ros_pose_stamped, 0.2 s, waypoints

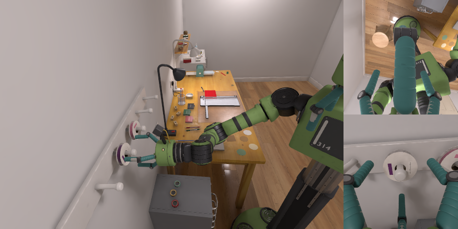R 652 -423 1303, 69 -71 -11, -59 -65 48, 102. L 348 -30 1489, 0 0 -100, 0 -100 0, 102. Camera 760 -10 1731, -46 -68 -57, -79 61 -8
right_pose: {position: {x: 0.6517, y: -0.4226, z: 1.3029}, orientation: {x: 0.737, y: -0.108, z: 0.530, w: 0.404}}
right_gripper: {position: 0.1020}
left_pose: {position: {x: 0.3481, y: -0.0297, z: 1.4893}, orientation: {x: -1.000, y: 0.000, z: -0.001, w: 0.000}}
left_gripper: {position: 0.1020}

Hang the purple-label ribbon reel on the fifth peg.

right_pose: {position: {x: 0.6663, y: -0.4366, z: 1.3002}, orientation: {x: 0.737, y: -0.107, z: 0.533, w: 0.402}}
left_pose: {position: {x: 0.3483, y: -0.0306, z: 1.4892}, orientation: {x: -1.000, y: 0.000, z: 0.000, w: 0.000}}
